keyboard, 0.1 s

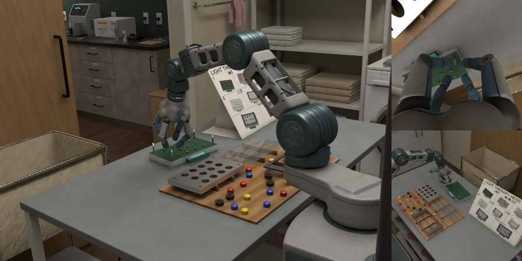R -111 536 1502, -18 96 21, -86 -25 43, 41, tips 0 -30 157, 30 0 157, 0 30 157, -30 0 157. Base. Camera 634, -2 32 95, 100 5 0

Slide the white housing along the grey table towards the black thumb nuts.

> f6 w1 x9 thumb 0 5 -2 index -7 0 -3 middle 0 -7 -3 ring 7 0 -3
